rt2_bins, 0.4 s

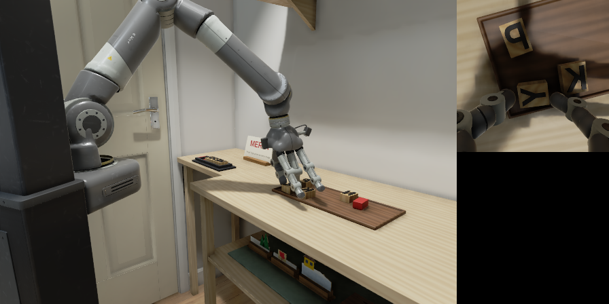R 407 -434 39, 10 -14 -99, -75 -66 2, 44, tips 0 -35 176, 30 122 160, 0 33 178, -30 120 161. Base. Camera -418 -599 306, 90 40 -20, 40 -92 -2

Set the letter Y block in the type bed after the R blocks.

0 128 128 126 128 128 128 179 128 128 128 128 128 128 128 128 128 128 129 128 128 128 128
